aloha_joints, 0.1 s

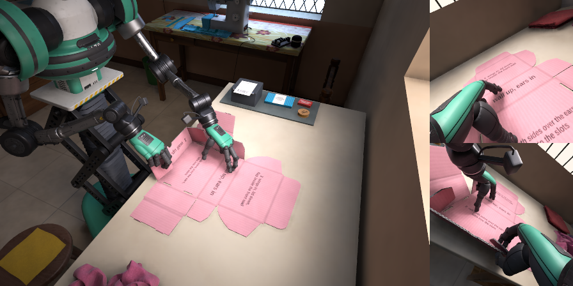R joints -10 13 -20 129 -6 -78 30, 376 -118 51, -1 9 -100, 100 -6 -1, 17, tips 16 38 120, 23 70 124, 6 69 122, -10 40 61, -21 40 55. L joints 30 11 -40 82 16 -56 35, 547 -11 17, 0 -26 -97, -99 15 -4, 96, tips 15 11 122, 24 -104 125, 6 -105 125, -10 -40 67, -21 -39 60. Torso joints 313. Base. Camera 805 -620 697, -30 69 -66, 92 40 0
[0.527, 0.188, -0.698, 1.429, 0.282, -0.972, 0.618, 1.00, 0.015, 0.011, 0.122, 0.024, -0.104, 0.125, 0.006, -0.105, 0.125, -0.010, -0.040, 0.067, -0.021, -0.039, 0.060, -0.169, 0.231, -0.354, 2.253, -0.096, -1.360, 0.525, 0.17, 0.016, 0.038, 0.120, 0.023, 0.070, 0.124, 0.006, 0.069, 0.122, -0.010, 0.040, 0.061, -0.021, 0.040, 0.055, 0.313, 0.000, 0.000, 0.000]

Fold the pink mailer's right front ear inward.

[0.523, 0.183, -0.703, 1.393, 0.281, -0.941, 0.612, 0.88, 0.012, 0.005, 0.123, 0.024, -0.104, 0.125, 0.004, -0.107, 0.126, -0.010, -0.039, 0.067, -0.021, -0.039, 0.060, -0.152, 0.223, -0.356, 2.237, -0.093, -1.362, 0.524, 0.00, 0.017, 0.049, 0.116, 0.022, 0.056, 0.121, 0.005, 0.057, 0.120, -0.010, 0.040, 0.059, -0.021, 0.040, 0.053, 0.312, 0.000, 0.000, 0.000]
